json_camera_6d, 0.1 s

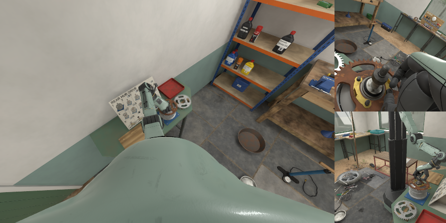R -17 -16 991, 15 46 87, 80 46 -38, 5, tips 23 39 129, 24 73 131, 8 53 86, -13 48 77. Base. Head -3 58. Camera 973, 0 -53 -85
{"arm": {"position": [-0.017, -0.016, 0.991], "rotation": [0.580, -0.756, 0.303, 0.801, 0.463, -0.379], "gripper": 0.005, "thumb": [0.023, 0.039, 0.129], "index": [0.024, 0.073, 0.131], "middle": [0.008, 0.053, 0.086], "ring": [-0.013, 0.048, 0.077]}, "base": [0.000, 0.000, 0.000], "head": [-0.055, 1.013]}

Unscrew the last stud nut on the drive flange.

{"arm": {"position": [-0.017, -0.016, 0.992], "rotation": [0.680, -0.684, 0.266, 0.717, 0.543, -0.436], "gripper": 0.005, "thumb": [0.023, 0.040, 0.129], "index": [0.024, 0.073, 0.130], "middle": [0.008, 0.052, 0.089], "ring": [-0.013, 0.048, 0.079]}, "base": [0.000, 0.000, 0.000], "head": [-0.054, 1.013]}
